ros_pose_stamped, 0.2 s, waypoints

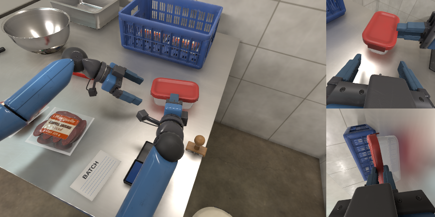R 744 -193 864, 93 26 -26, -25 -7 -96, 17. L 739 -59 854, 34 -77 -55, -91 -41 0, 94. Camera 297 -308 1358, 61 21 -76, 39 -92 7
right_pose: {position: {x: 0.7438, y: -0.1929, z: 0.8642}, orientation: {x: -0.634, y: 0.479, z: -0.366, w: 0.485}}
right_gripper: {position: 0.0166}
left_pose: {position: {x: 0.7394, y: -0.0591, z: 0.8542}, orientation: {x: 0.737, y: -0.479, z: 0.400, w: 0.259}}
left_gripper: {position: 0.0940}

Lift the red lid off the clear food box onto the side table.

right_pose: {position: {x: 0.7421, y: -0.1972, z: 0.8637}, orientation: {x: -0.658, y: 0.445, z: -0.340, w: 0.503}}
right_gripper: {position: 0.0119}
left_pose: {position: {x: 0.7395, y: -0.0590, z: 0.8541}, orientation: {x: 0.737, y: -0.479, z: 0.400, w: 0.260}}
